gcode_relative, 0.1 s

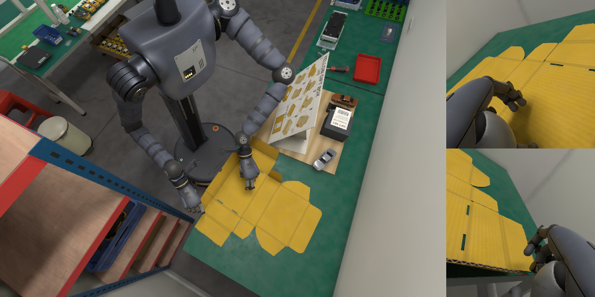R 424 -336 838, 29 -8 -95, 92 -24 30, 30, tips 16 16 107, 16 78 108, 7 44 75, -10 40 66, -22 39 59. L 493 -108 824, 11 -24 -97, -91 37 -19, 53, tips 15 -13 124, 24 -81 125, 6 -81 125, -10 -40 66, -21 -39 59. Base. Camera 648 -331 1815, -32 25 -91, 72 70 -6

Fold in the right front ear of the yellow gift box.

T1 G91 G1 X13.5 Y2.8 Z4.7 A0.2 B-0.9 C1.0 S29.7
T2 G91 G1 X0.0 Y0.0 Z0.0 A0.0 B0.0 C0.0 S56.1
